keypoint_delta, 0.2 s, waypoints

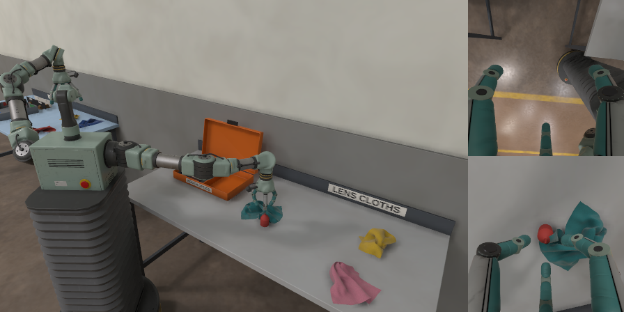R 149 850 1236, 0 100 0, 3 0 100, 57, tips 0 -37 146, 32 18 147, -32 18 147. L -932 471 1711, 0 100 0, 100 0 -1, 142, tips 0 82 147, 71 -41 147, -71 -41 147. Base. Camera 966, 0 43 90, 100 -1 0

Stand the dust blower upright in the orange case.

R502505499501499495498500504t500500500i500500500m500501500 L500500500 B500500500
